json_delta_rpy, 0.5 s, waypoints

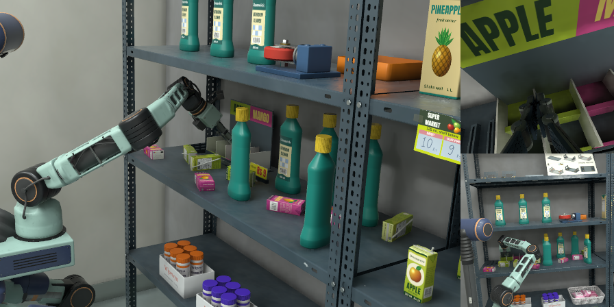R 709 36 58, 73 0 -68, 1 -100 0, 2. Base. Camera -351 -1632 532, 52 82 -25, 85 -53 3

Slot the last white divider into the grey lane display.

{"arm": {"rotation": {"roll": 0.0, "pitch": -0.2, "yaw": 0.0}, "grip": 0.12}}
